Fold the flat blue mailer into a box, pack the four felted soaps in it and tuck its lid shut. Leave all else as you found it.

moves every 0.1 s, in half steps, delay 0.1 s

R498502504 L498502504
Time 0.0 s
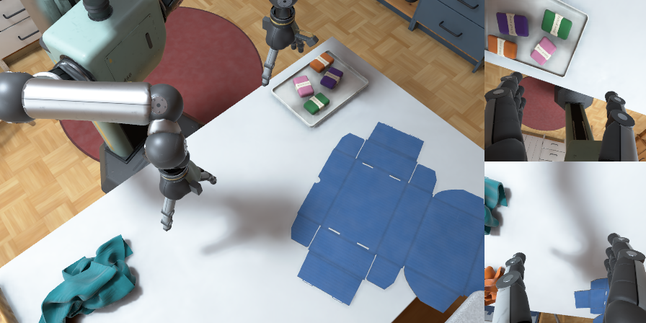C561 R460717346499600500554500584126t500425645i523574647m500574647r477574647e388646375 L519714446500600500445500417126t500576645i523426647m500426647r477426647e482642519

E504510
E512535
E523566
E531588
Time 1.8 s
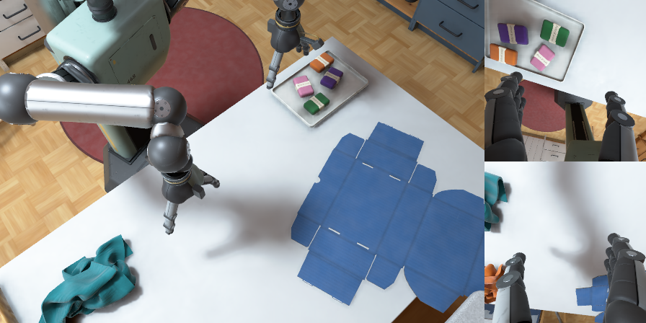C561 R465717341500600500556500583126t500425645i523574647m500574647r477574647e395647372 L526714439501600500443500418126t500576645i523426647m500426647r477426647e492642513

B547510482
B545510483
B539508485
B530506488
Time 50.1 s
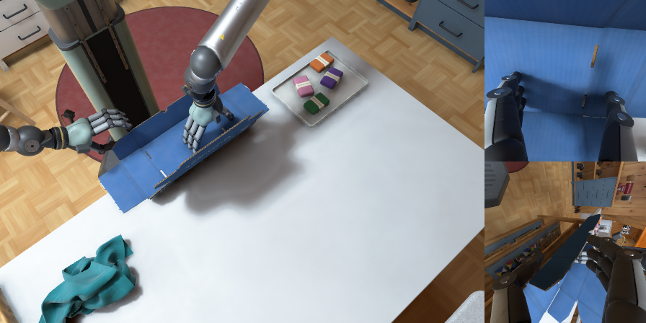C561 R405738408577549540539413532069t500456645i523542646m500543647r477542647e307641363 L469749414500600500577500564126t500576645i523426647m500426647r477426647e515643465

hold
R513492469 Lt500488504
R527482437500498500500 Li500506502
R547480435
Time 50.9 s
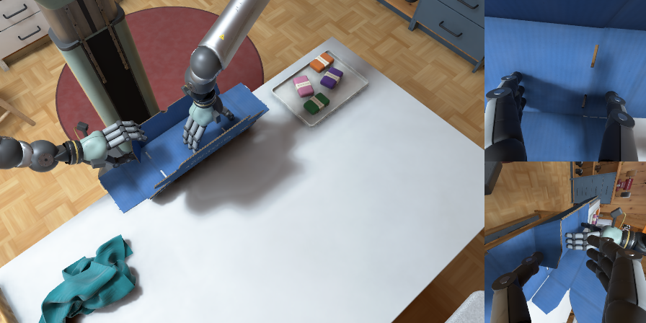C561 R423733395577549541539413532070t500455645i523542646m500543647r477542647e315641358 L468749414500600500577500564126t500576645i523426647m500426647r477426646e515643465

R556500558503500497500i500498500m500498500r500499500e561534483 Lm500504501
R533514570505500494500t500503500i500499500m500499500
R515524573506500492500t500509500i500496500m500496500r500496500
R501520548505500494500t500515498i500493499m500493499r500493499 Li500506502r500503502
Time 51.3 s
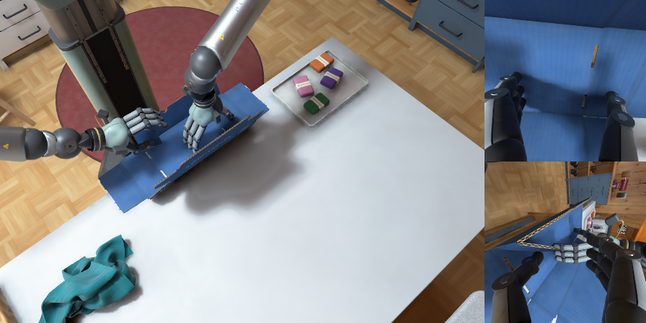C561 R431734407578546543536411529068t500456645i523541646m500542647r477542647e322647357 L469749414500600500577500564126t500576645i523426646m500426646r477426646e514643465

R500510513t500517498i500491499m500491499r500491499 Li500506503
R506510465495500503500t500497500i500501500m500501500r500501500 Lm500505502
R504514430492500506500t500493501i500502500m500502500r500502500
R477510418490496502500t500487502i500507501m500507501r500506501
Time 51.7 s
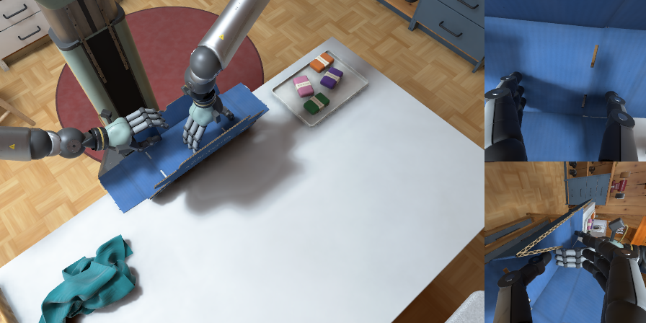C561 R432737403578547542536412530056t500464644i523537646m500537646r477538647e323649357 L469749414500600500577500564126t500576645i523426647m500426646r477426647e514643465

R450502426487492497500t500497501i500500501m500499500r500499500
R438494440484490491500t500497500i500502500m500502500r500502500e473464498
R441490445480488486500t500496500i500504500m500504500r500504500e479466498 Lm500504502
R458488444477484483500r500505500 Lr500502501
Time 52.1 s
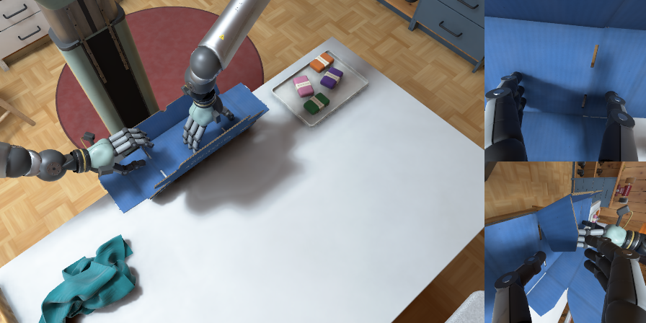C561 R420735388578547542528414543064t500458645i523540646m500540647r477540647e315640358 L469749414500600500577500564126t500576645i523426647m500426646r477426647e515643465

R478490439476484482500t500499500i500501500m500501500r500501500
R495492438474484484500t500497500i500503500m500503500r500503500 Lm500504502
R509494440474486484500t500495500i500504500m500504500r500504500
R525500448474488484500
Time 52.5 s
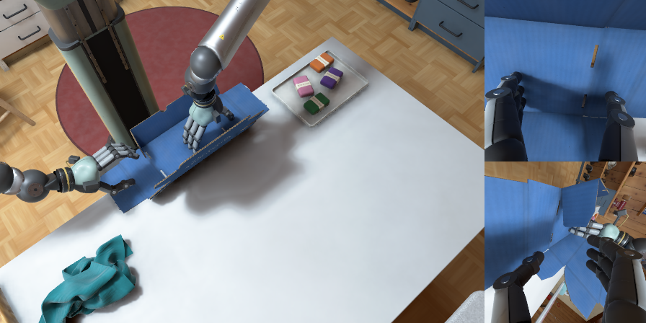C561 R417733376579545543513421559069t500456645i523543647m500543647r477543647e313637358 L469749414500600500577500564126t500576645i523426647m500426647r477426647e515643465

R537508456473490485500t500499500i500501500m500501500r500501500
R541514461473492485500t500497500i500503500m500503500r500503500
R541522469474494484500t500496500i500504500m500504500r500504500
R556532495482498490500 Lm500505502
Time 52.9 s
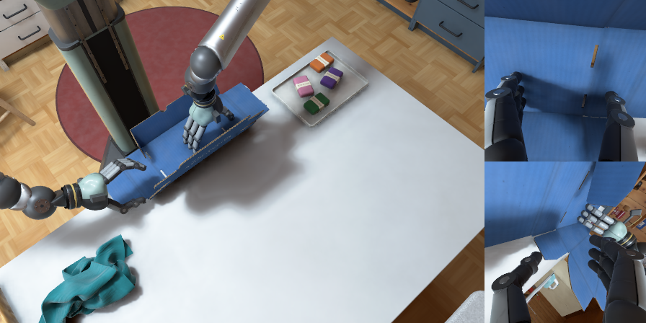C561 R425735365581544540499433574076t500452645i523546647m500546647r477546647e319639355 L469749414500600500577500564126t500576645i523426647m500426647r477426647e515643465

R569534521494500498500i500502500m500502500
R555524531505502504500
R526510528512504507500t500502500i500498500m500499500r500499500e544522495
R482488527518508510500t500504500i500499500e505498497
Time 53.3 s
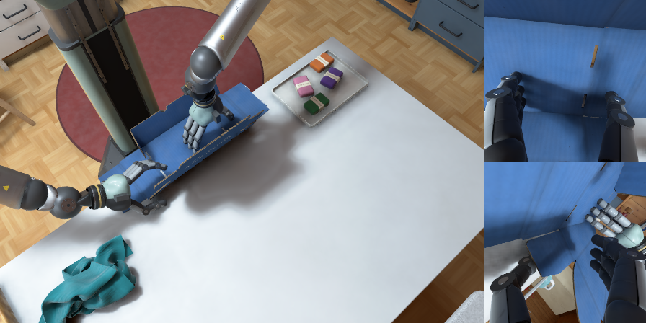C561 R437741368581543539498435576082t500449645i523549647m500549647r477549647e329646354 L469749414500600500577500564126t500576645i523426647m500426647r477426647e515643465

R450470534524508512500t500508500i500497500m500497500r500497500
R452468541525510513500t500513499i500495500m500495500r500494500
R474476549527510515500t500512499i500494500m500495500 Lm500505501
R498484558526508516500t500514499i500493500m500494500r500494500
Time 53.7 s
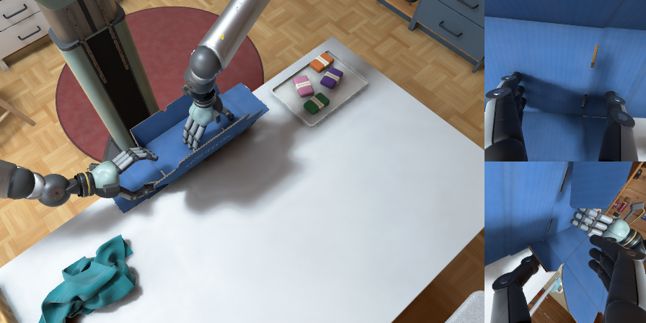C561 R429735376580544541510423563071t500456645i523546647m500546647r477545647e322642355 L469749414500600499577500564126t500576645i523426647m500426647r477426647e515644465

R518488562524504515500t500508499i500496500m500496500r500497500 Li500506502
R542492559515500510500t500496500i500498500r500498500
R567498551509498502500t500494501i500498500m500497500r500497500 Lm500504502
R579512530507496495500t500493501e587544490
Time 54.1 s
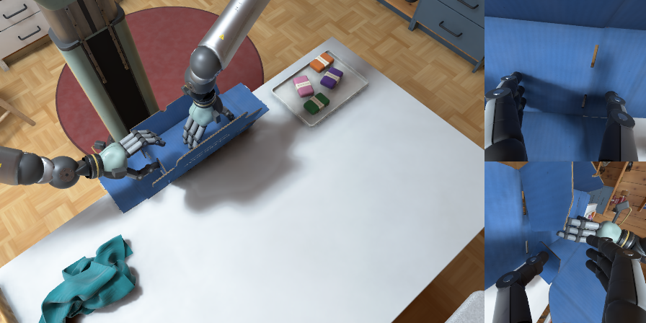C561 R435732388577544545519416551061t500462644i523541647m500541647r477542647e323643355 L468749414500600500577500564126t500576645i523426647m500426646r477426647e515644465

R578524510506496492500e590548495
R551520501504498493500e564534499
R510510503
R460510513496502505500
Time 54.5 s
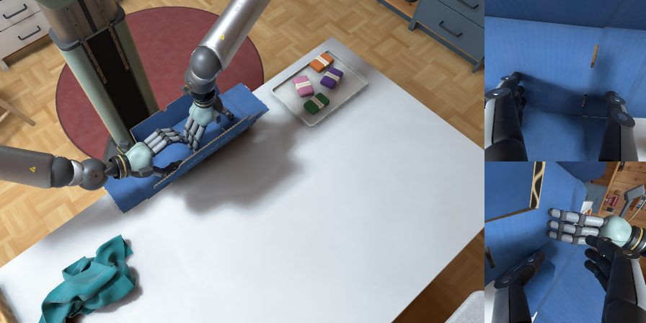C561 R448736390578539549514413548064t500458645i523540647m500539647r477539647e336650354 L469749414500600500577500564126t500576645i523426647m500426647r477426647e515643465

R424514519494504508500t500497500i500502500m500502500r500502500 L499512507
R417510503497504510500 L496478507
R426502479501506511500t500498500r500503500 L492442509500504500500
R437494466505506512500t500498500i500504500m500504500r500504500 L491434508500514503500t500500501i500499500m500499500r500500499
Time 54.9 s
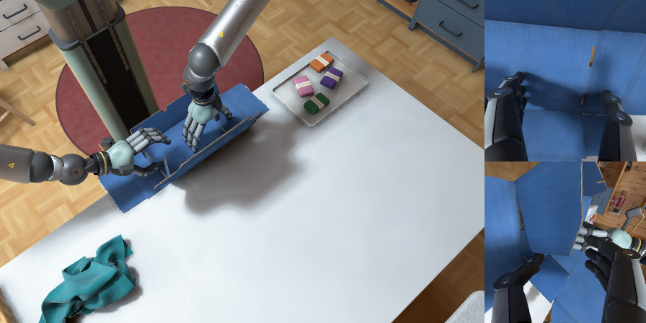C561 R433737391577545545521415549067t500456645i523541647m500541647r477541647e326647355 L468745415500600500577500564121t500568648i523430648m500429648r477427647e515643465

R442488467507506514500i500503500m500503500r500503500 L489450509500526503500t500508498i500496499m500497499r500499500
R434474470507508516500t500496500i500505500m500505500r500505500e466456503 L488466508502532504500t500509496i500495498r500498499e495470475
R418462476508510515500t500498500i500502500m500502500r500502500e453448510 L488472505502534504500t500507497m500498499e492464469
R408470475507510514500t500495500i500505500m500505500r500505500 L488476505502534504500t500504498e492472475
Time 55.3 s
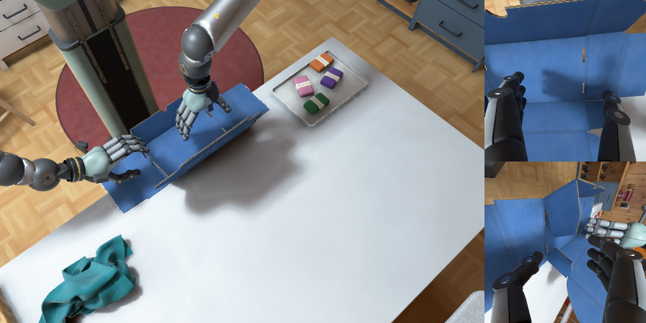C561 R419733383574551543533416543073t500454645i523545647m500544647r477545647e315638357 L466734415497600501588502548126t500572647i523427647m500427647r477426647e517635464

R403486473504508511500t500498500i500502500m500502500r500502500 L485480506500534506500e489480475
R403506473502506507500t500495500i500505500m500505500r500505500 L484484507500534506500e490486478
R402524470502506507500t500498500i500502500m500502500r500501500 L486488507499534504500
R415536468500506506500t500495500i500505500m500505500r500504500 L486494507500532503500
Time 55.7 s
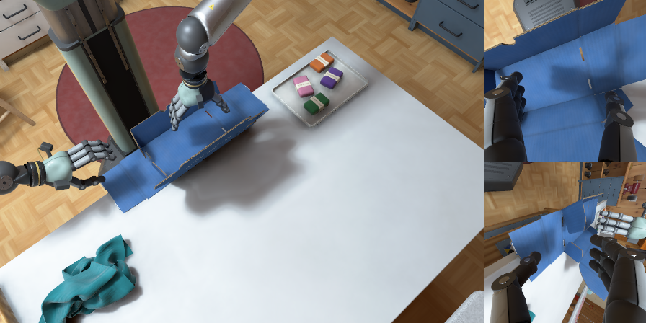C561 R398731376573555540541417538080t500450645i523548647m500548647r477548647e299628365 L462730416493600502597506524126t500575645i523426646m500426647r477426647e517630463

R429546466499504504500t500499500i500501500m500501500r500501500 L486498507502532504500
R441562468500502503500t500496500i500504500m500504500r500505500 L485500508500534506500
R454578471t500499500i500501500m500501500r500501500 L485500508500534506500
R468590479t500495500i500504500m500504500r500504500 L485500508502532504500
